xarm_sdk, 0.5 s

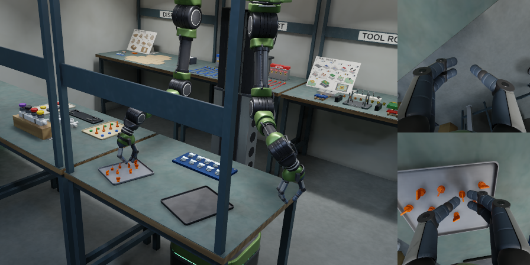R 504 -231 865, -11 3 -99, -95 28 11, 12, tips 0 -15 146, 12 14 147, -12 14 147. L 378 580 911, 0 0 -100, -75 66 0, 24, tips 0 21 145, 12 -20 147, -12 -20 146. Base. Camera 1707 1076 1727, -75 -55 -37, -60 80 4
right.set_servo_cartesian([504.2, -230.7, 865.4, 173.5, 0.1, -106.6])
right.set_gripper_position(81)
right.move_thumb(0.0, -15.1, 145.6)
right.move_index(11.5, 14.0, 146.5)
right.move_middle(-11.5, 13.9, 146.6)
left.set_servo_cartesian([378.3, 579.8, 910.7, -179.9, 0.1, -131.5])
left.set_gripper_position(162)
left.move_thumb(0.0, 21.2, 145.3)
left.move_index(11.5, -20.1, 146.9)
left.move_middle(-11.5, -19.7, 146.3)
base.move(0.0, 0.0, 0.0)

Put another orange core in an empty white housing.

right.set_servo_cartesian([504.2, -231.0, 854.1, 173.6, 0.2, -106.5])
right.set_gripper_position(82)
right.move_thumb(0.0, -15.5, 145.5)
right.move_index(11.5, 14.1, 146.5)
right.move_middle(-11.5, 13.2, 146.6)
left.set_servo_cartesian([378.0, 579.8, 910.8, -179.9, 0.1, -131.5])
left.set_gripper_position(161)
left.move_thumb(0.0, 20.5, 145.2)
left.move_index(11.5, -20.7, 146.9)
left.move_middle(-11.5, -19.4, 146.4)
base.move(0.1, 0.0, 0.0)
